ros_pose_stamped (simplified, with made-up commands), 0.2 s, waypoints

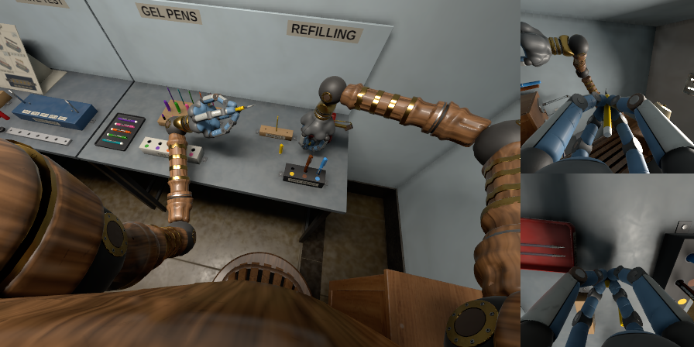R 673 -72 48, 1 5 -100, -71 70 3, 5, tips 0 -12 179, 13 0 178, 0 12 178, -12 0 179. L 560 203 292, -3 -86 50, 68 36 64, 7, tips 0 13 179, 13 0 179, -1 -14 179, -13 0 180. Camera 102 15 772, 47 10 -88, 22 -98 0
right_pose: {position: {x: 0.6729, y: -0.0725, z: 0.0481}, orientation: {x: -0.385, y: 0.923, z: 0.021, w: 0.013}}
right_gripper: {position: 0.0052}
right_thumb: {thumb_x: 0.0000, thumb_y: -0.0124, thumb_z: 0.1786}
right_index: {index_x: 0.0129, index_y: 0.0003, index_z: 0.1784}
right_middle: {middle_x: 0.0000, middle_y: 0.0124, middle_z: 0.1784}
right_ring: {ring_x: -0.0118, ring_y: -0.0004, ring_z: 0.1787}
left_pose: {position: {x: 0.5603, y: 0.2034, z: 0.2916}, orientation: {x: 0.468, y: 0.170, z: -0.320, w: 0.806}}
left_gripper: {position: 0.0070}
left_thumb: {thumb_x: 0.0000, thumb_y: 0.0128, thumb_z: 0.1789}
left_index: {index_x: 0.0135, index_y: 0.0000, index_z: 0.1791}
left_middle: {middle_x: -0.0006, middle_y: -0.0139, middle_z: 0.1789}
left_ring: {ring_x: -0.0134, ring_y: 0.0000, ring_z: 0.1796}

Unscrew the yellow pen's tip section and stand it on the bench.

right_pose: {position: {x: 0.6729, y: -0.0716, z: 0.0403}, orientation: {x: -0.381, y: 0.924, z: 0.016, w: 0.016}}
right_gripper: {position: 0.0000}
right_thumb: {thumb_x: 0.0000, thumb_y: -0.0051, thumb_z: 0.1746}
right_index: {index_x: 0.0029, index_y: 0.0018, index_z: 0.1731}
right_middle: {middle_x: -0.0010, middle_y: 0.0032, middle_z: 0.1733}
right_ring: {ring_x: -0.0017, ring_y: -0.0018, ring_z: 0.1732}
left_pose: {position: {x: 0.5600, y: 0.2034, z: 0.2919}, orientation: {x: 0.468, y: 0.170, z: -0.320, w: 0.806}}
left_gripper: {position: 0.0000}
left_thumb: {thumb_x: -0.0010, thumb_y: 0.0068, thumb_z: 0.1758}
left_index: {index_x: 0.0053, index_y: 0.0003, index_z: 0.1750}
left_middle: {middle_x: -0.0013, middle_y: -0.0082, middle_z: 0.1762}
left_ring: {ring_x: -0.0031, ring_y: 0.0011, ring_z: 0.1743}
